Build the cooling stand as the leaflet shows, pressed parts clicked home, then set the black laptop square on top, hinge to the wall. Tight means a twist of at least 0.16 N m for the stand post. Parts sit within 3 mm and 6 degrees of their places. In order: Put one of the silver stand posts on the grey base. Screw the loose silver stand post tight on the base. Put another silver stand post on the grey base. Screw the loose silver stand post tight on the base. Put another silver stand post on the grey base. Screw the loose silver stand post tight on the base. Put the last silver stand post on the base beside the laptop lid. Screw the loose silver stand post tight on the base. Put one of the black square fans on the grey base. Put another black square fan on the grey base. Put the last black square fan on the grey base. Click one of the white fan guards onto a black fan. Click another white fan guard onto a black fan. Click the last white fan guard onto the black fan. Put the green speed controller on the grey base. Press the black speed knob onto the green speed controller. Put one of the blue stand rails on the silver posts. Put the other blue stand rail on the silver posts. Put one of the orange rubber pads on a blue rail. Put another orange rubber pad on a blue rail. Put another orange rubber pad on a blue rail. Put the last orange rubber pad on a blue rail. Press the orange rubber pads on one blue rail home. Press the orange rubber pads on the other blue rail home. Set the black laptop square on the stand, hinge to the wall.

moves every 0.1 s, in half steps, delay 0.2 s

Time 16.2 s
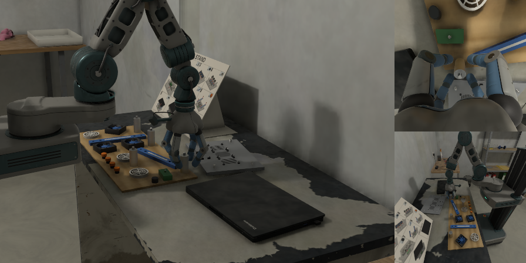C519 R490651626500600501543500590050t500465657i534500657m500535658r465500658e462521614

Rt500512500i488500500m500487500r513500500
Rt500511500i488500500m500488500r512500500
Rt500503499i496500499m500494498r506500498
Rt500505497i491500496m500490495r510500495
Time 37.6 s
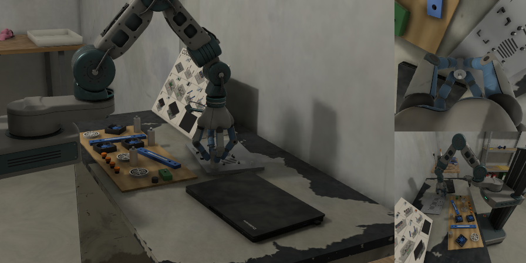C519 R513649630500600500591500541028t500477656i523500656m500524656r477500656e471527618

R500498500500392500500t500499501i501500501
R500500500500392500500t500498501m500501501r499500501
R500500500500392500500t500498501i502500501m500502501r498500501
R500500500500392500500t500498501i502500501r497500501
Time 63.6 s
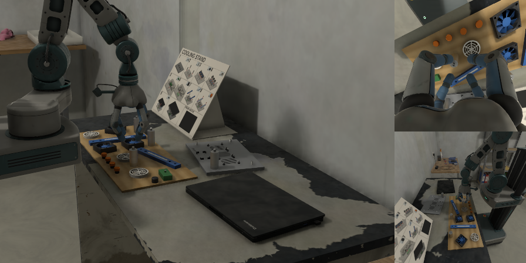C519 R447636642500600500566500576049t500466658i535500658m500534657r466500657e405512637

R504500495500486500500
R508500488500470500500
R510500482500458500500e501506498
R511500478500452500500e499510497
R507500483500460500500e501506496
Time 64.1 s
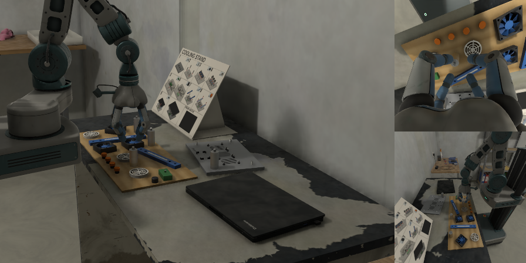C519 R448636641500600500554500584049t500466658i535500658m500534657r466500657e406513636

R508500488500476500500e501502498
R504500495498490499500e500502500
hold
R500500500500500500500
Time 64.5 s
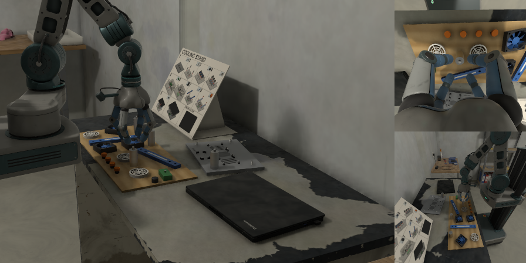C519 R450636637500600500533500595049t500466658i535500658m500534657r466500657e406514636

hold
R500500500
hold
hold
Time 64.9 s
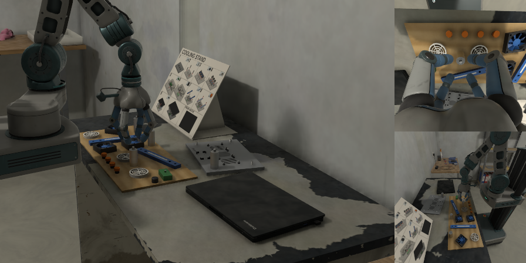C519 R450636637500600500532500595049t500466658i535500658m500534657r466500657e406514636

hold
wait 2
R500510500
R500524500
R500542500
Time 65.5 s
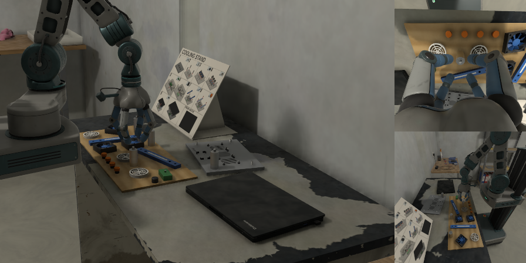C519 R450636638500600500532500595049t500466658i535500658m500534657r466500657e407514636

R501554498500498500500
R501556498
R500550500
R500534500
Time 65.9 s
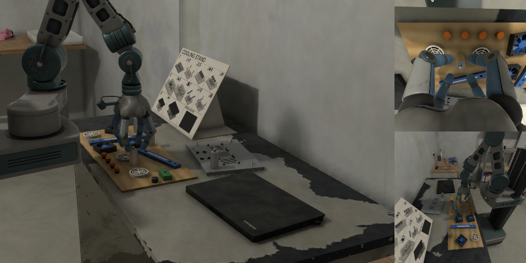C519 R450645637499600500531500595049t500466658i535500658m500534657r466500657e417518636

R500520500
R500508500
hold
R500500500
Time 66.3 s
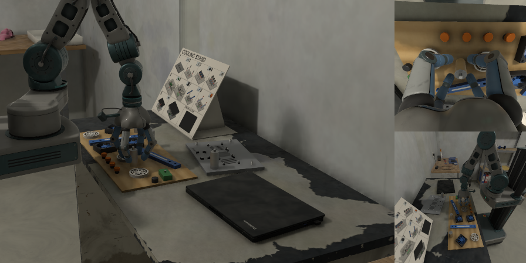C519 R449652637500600500531500595049t500466658i535500658m500534657r466500657e422520636

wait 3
Rt500507500i493500500m500495500r506500500
Rt500513500i487500500m500489500r512500500
Rt500513500i487500500m500489500r512500500
Rt500512500i487500500m500488500r512500500
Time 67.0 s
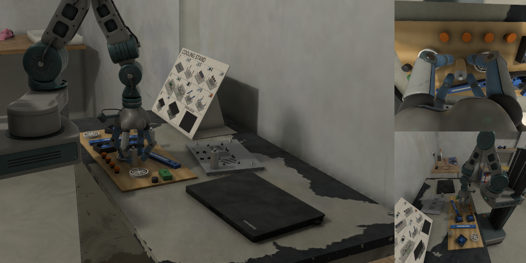C519 R450652638500600500531500595039t500472658i530500658m500530657r470500658e422520636

Rt500506500i494500500m500489500r505500500
Rt500500499i494500499m500495500r505500500
Rt500504498i494500497m500496498r505500498
Rt500510495i487500493m500490493r511500494
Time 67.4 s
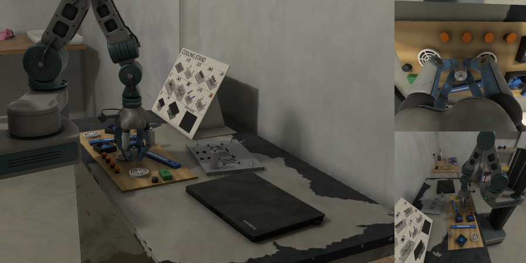C519 R450652638500600500531500595023t500480658i521500659m500522659r479500658e422520636

Rt500514494i481500490m500483491r517500491
Ri480500489m500482490r518500490
Ri481500490
Rt500512494
hold
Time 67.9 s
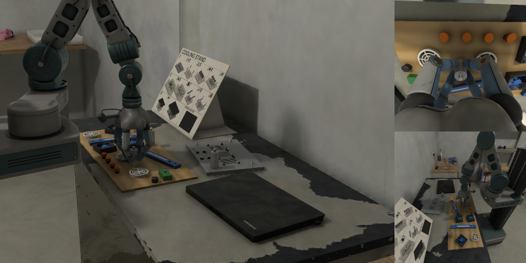C519 R450652638500600500531500595020t500482657i519500658m500521657r480500657e422520636

hold
R500478500
R504456506500494500500
R531450529500462500500
R562460556500426500500
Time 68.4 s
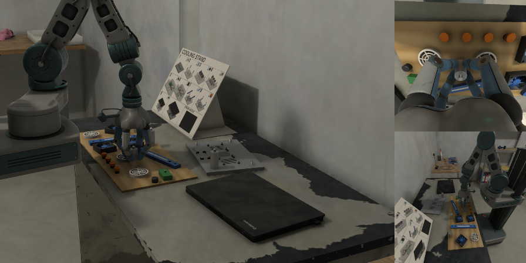C519 R450649638500600500531500595020t500482657i519500658m500521657r480500657e418518636

R580478570499406502500e528516530
R583492575499400502500e541526534
R582500577500398500500
R584502578501396498500
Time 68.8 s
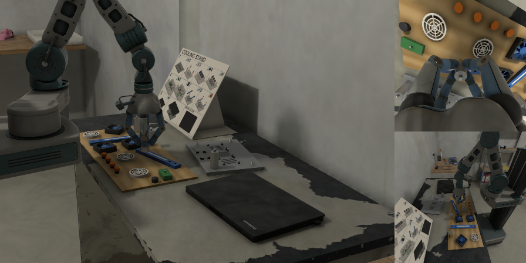C519 R462642649499600499479500598020t500482657i519500658m500521657r480500657e422520642

R585502576503398499500
R585500576502398501500
R584500573502400501500
R578502571503404499500
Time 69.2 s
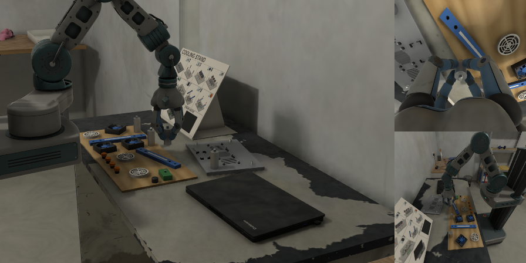C519 R480643665499600499418500558020t500482657i519500658m500521657r480500657e435527650

R566502561503418499500
R554500549503434499500
R538500531501456498500
R524500518501474498500
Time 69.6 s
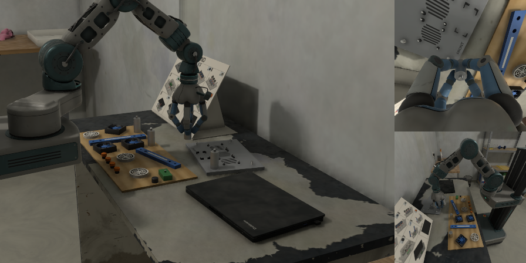C519 R495643679499600499400499497020t500482657i519500658m500521657r480500657e445534655

R508500509503488499500
R503498503503496499500
hold
hold
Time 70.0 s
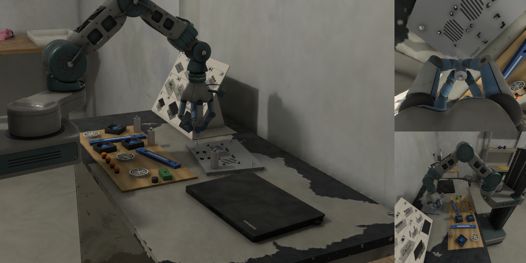C519 R499643683500600500402500479020t500482657i519500658m500521657r480500657e448535656

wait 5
R501500498
hold
hold
R500500500
hold
hold
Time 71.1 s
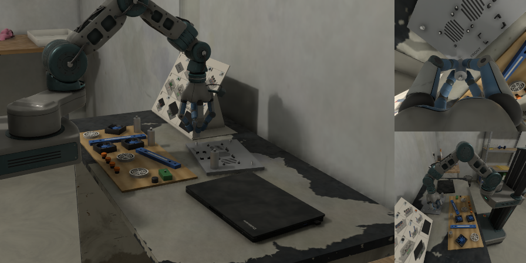C519 R499643682500600500402500479020t500482657i519500658m500521657r480500657e448535656

R500502500
R500506500
R500510500
R501512498e499512504
R501512498
R498512499
